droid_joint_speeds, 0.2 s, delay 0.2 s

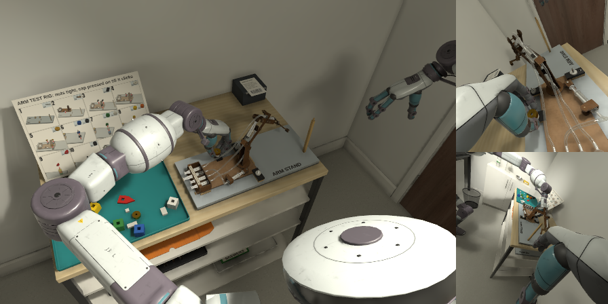R joints -22 127 52 65 149 -82 -83, 804 -449 223, 0 1 -100, 9 100 1, 119, tips 21 -14 152, 30 130 154, 6 130 155. L joints 129 50 -96 95 99 -50 -12, 819 164 63, 0 1 -100, -58 81 0, 18, tips 22 -38 153, 33 -77 154, 8 -76 154. Torso joints 292. Base. Camera -36 240 1015, 66 -9 -75, -10 -99 4

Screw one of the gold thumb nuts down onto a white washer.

[0.00, 0.00, 0.00, 0.01, 0.00, 0.01, 0.00, 0.00, 0.000, 0.000, 0.000, 0.000, 0.000, 0.000, 0.000, 0.000, 0.000, -0.23, -0.36, 0.42, -0.64, 0.52, -1.02, -1.75, 0.98, 0.000, 0.016, 0.003, 0.001, -0.005, 0.002, 0.000, -0.007, 0.003, 0.004, 0.000, 0.000, 0.00]
